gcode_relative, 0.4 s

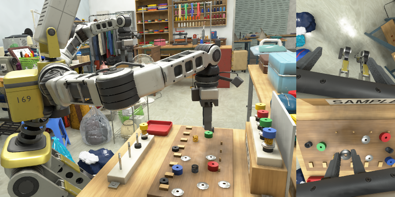R 448 -436 89, 1 -1 -100, -47 -88 0, 26. L 404 199 212, 0 0 -100, 0 -100 0, 110. Base. Camera 32 -1014 377, 35 89 -27, 92 -38 -6

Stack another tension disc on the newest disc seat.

T1 G91 G1 X-84.7 Y35.4 Z8.7 A0.4 B0.1 C-6.0 S0.5
